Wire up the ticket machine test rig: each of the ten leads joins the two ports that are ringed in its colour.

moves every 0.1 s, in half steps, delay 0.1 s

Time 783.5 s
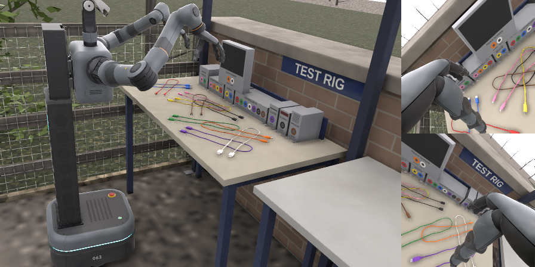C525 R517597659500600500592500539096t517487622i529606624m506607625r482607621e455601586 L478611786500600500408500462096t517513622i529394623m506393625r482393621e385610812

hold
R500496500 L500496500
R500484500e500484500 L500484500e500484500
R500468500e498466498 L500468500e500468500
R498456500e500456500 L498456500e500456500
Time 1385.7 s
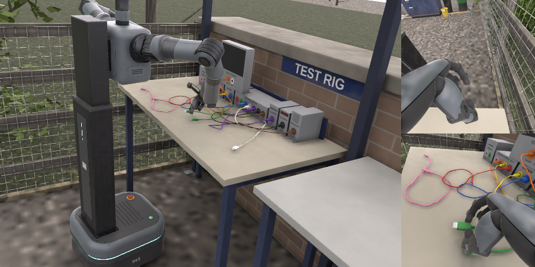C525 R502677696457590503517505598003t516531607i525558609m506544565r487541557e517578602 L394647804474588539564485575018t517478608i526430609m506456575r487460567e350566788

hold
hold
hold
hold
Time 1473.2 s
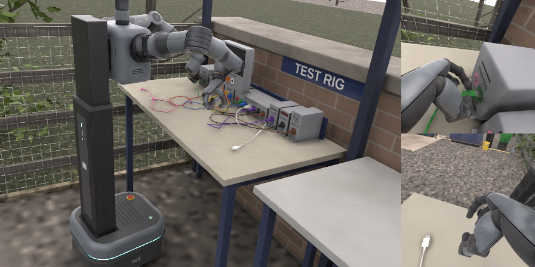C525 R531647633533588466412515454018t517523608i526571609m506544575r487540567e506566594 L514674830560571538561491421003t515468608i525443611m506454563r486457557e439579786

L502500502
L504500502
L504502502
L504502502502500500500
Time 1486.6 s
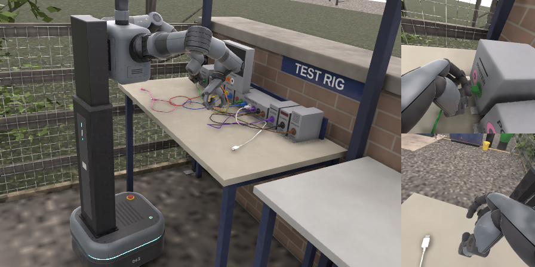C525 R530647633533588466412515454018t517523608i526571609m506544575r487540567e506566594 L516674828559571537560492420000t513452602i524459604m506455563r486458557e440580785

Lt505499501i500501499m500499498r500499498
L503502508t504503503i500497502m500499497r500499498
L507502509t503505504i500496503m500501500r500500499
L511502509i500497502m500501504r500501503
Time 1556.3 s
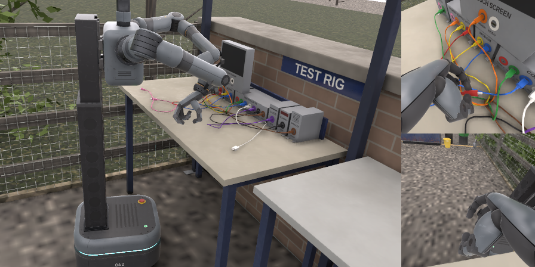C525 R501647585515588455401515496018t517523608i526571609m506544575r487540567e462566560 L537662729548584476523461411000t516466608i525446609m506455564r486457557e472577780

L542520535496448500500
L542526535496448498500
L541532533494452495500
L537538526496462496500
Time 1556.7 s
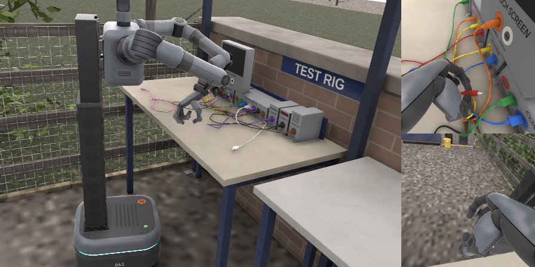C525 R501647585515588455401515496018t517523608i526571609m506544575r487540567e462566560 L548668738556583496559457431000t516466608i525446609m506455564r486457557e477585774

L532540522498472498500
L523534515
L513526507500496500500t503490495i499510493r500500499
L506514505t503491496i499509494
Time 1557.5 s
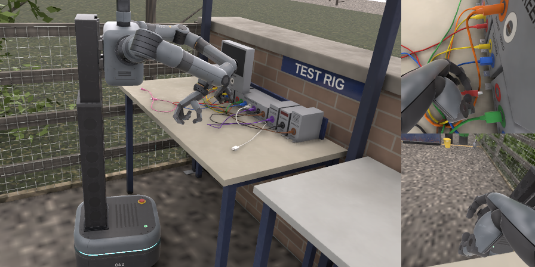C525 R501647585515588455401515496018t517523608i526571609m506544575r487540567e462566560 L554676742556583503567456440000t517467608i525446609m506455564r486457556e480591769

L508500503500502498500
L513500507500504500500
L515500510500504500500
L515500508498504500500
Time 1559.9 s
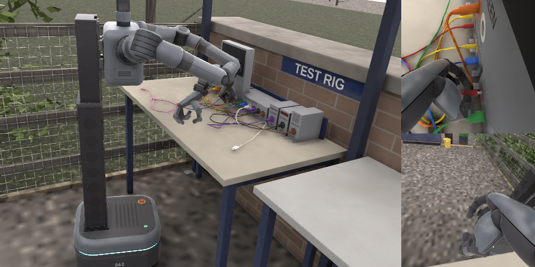C525 R501647585515588455401515496018t517523608i526571609m506544575r487540567e462566560 L560677746556583500565456438000t516466607i525446609m506455564r486457556e481593767

Lt502492497i499508496
Lt502491496i499509495
Lt503490496
Lt503489495i499511494
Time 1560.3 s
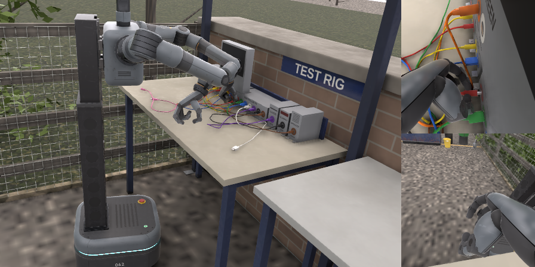C525 R501647585515588455401515496018t517523608i526571609m506544575r487540567e462566560 L560677746556583500565456438000t516466607i525446609m506455564r486457556e481593767

Lt503488495i499511493
L502500502
L500500504
L502498504
L502496504
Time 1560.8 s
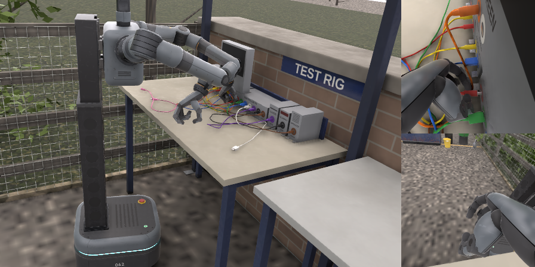C525 R501647585515588455401515496018t517523608i526571609m506544575r487540567e462566560 L560677746556583500565456438000t515466608i525446609m506455564r486457556e481593768

L504498502
L504502502
L506504501
hold
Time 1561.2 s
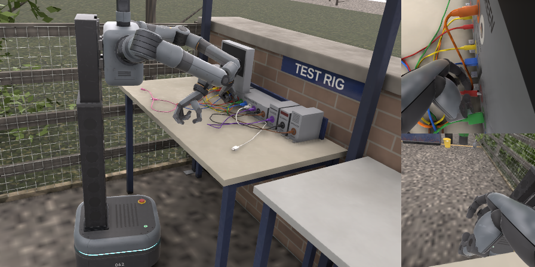C525 R501647585515588455401515496018t517523608i526571609m506544575r487540567e462566560 L561677747557583500565456438000t515465608i525446609m506455564r486457556e481593768

L504500500
L504498502
L506498503
L506498503
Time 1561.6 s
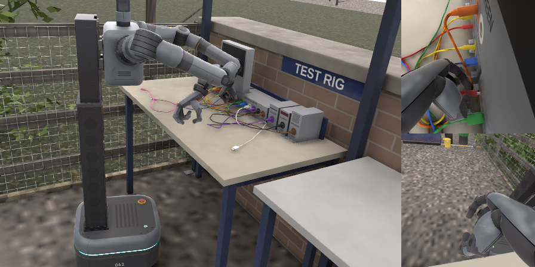C525 R501647585515588455401515496018t517523608i526571609m506544575r487540567e462566560 L561677747556583500565456438000t515465607i525446609m506455564r486457556e481593767

L506498503
hold
L506498503
hold
Lt504488495i499512493
L508494503t504488494i499513492
L508492501502500498500
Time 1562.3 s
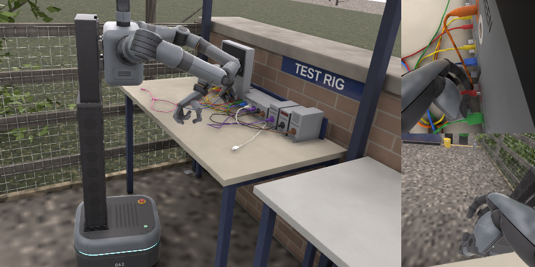C525 R501647585515588455401515496018t517523608i526571609m506544575r487540567e462566560 L561677747556583500565456438000t515465607i525445609m506455564r486457556e481593767

L508490501t505488494
L508490501500502498500
L510492499
L510494499500500496500
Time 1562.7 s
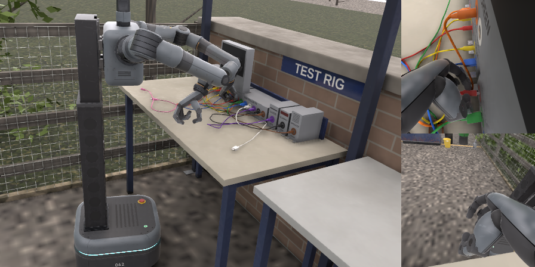C525 R501647585515588455401515496018t517523608i526571609m506544575r487540567e462566560 L561675747557582501565456438000t515465607i525445610m506455564r486457556e481592767

L508496501
L508498503
L508496505502500498500
L505494507
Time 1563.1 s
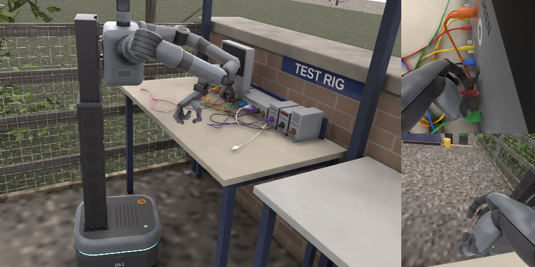C525 R501647585515588455401515496018t517523608i526571609m506544575r487540567e462566560 L561676747558582501564455438000t515465607i525445610m506455564r486457556e481592767

L508492505
L510490503500500496500
L510492501
L510496503
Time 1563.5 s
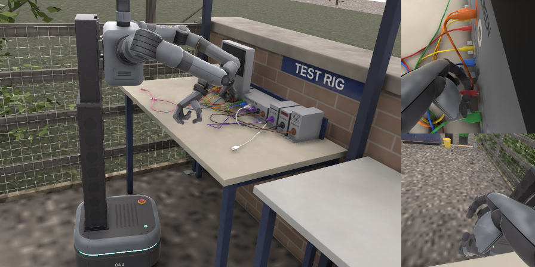C525 R501647585515588455401515496018t517523608i526571609m506544575r487540567e462566560 L562675747559581502564455438000t514465607i525445610m506455564r486457556e481592767

L512498503502502496500
L513498505
L515496506
L517496506500500498500
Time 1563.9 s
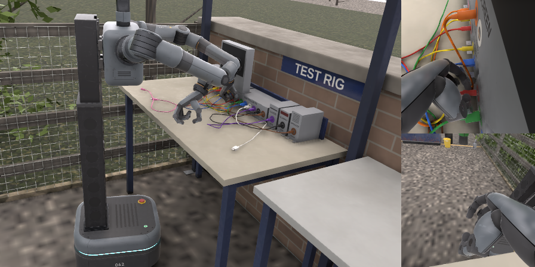C525 R501647585516588455401515496018t517523608i526571609m506544575r487540567e462566560 L562675747560580502563455437000t514465607i525445610m506455564r486457556e481592767

L517498506
L517498506500500496500
hold
hold
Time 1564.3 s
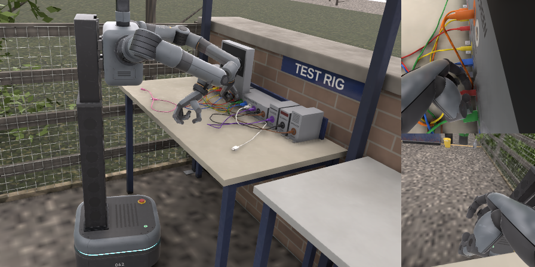C525 R501647585516588455401515496018t517523608i526571609m506544575r487540567e462566560 L563675747560580502563454437000t514464607i525445610m506455564r486457556e481592767

L510498503
L504498500
L502498500
L498498498
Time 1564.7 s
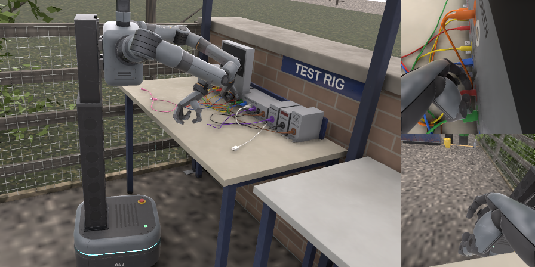C525 R501647585515588455401515496018t517523608i526571609m506544575r487540567e462566560 L563675747561579503563454437000t514464607i525445610m506455564r486457556e481592767

Lt504492496i499509493m500500502r500501503
Lt503499499i500500497m500500506r500503506
Lt503505500i501494498m500502508r500503507
L500498498t503506500i501493499m500501508r500502507
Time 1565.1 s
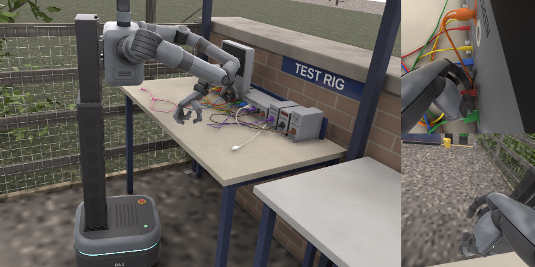C525 R501647585515588455401515496018t517523608i526571609m506544575r487540567e462566560 L563675747561579502562454437000t515465607i525443609m506456568r487460560e481592767

Li501494500m500500506r500500507
Lt500502501i500496501r500498507
hold
hold
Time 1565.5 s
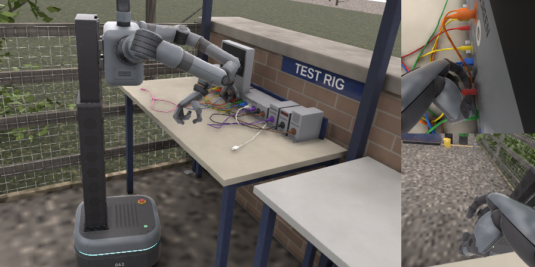C525 R501647585515588455401515496018t517523608i526571609m506544575r487540567e462566560 L563675747561579502562454437007t517470607i525436609m506456575r487460568e481592767

hold
Lr500500499
hold
L498498500
L492482499502498500500i500501500r500500499
L482466496502492500500t500504500i500497500
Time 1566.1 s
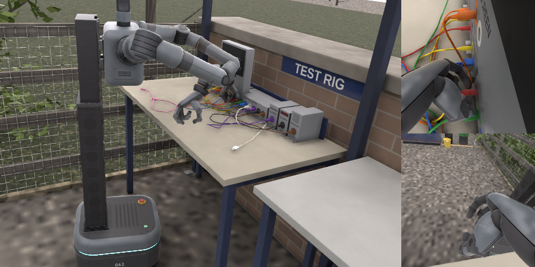C525 R501647585515588455401515496018t517523608i526571609m506544575r487540567e462566560 L562673747561579503563454437008t517470608i525436609m506456575r487459568e481591768

L465458492502476502500r500501499
L446458494502460504500r500501499
L432466495502450504500
L424474498501446506500
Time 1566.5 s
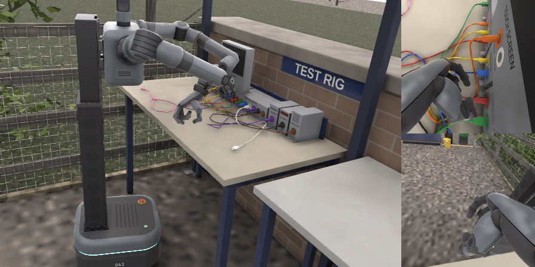C525 R501647585515588455401515496018t517523608i526571609m506544575r487540567e462566560 L551665746556580520578456455013t517474608i526433609m506456575r487460567e480586770

L419482501501444506500
L417486501501444506500
L415488503499444506500
L415490505499444508500
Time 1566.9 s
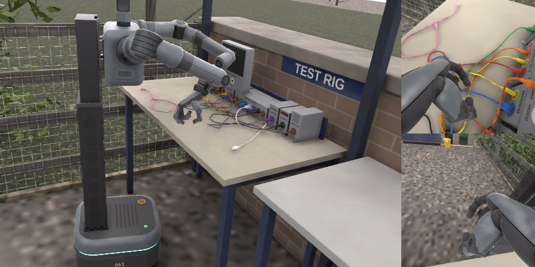C525 R501647585515588455401515496018t517523608i526571609m506544575r487540567e462566560 L532661747540582541591460491013t517474608i526433609m506456575r487460567e476586775

L415494505499444508500
L415498505499444506500
L413500507497446506500e463502542
L413500509497446506500
